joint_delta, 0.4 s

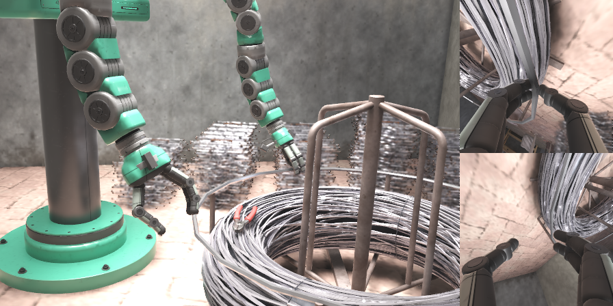R joints 25 30 8 22 -46 -11 -47, 628 -480 417, 54 2 -84, 50 79 35, 56, tips 0 -37 145, 12 35 146, -12 35 147. L joints -4 37 10 16 -40 -11 -29, 695 290 310, 55 -10 -83, -45 80 -39, 2, tips 0 9 145, 12 -7 145, -12 -13 147. Camera 1024 -1245 771, -34 91 -25, 93 36 2

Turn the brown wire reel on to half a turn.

R609480491511391507519504t500498500i500502500m500502500 L435493524534589468494498t500476486i500515492m500520491
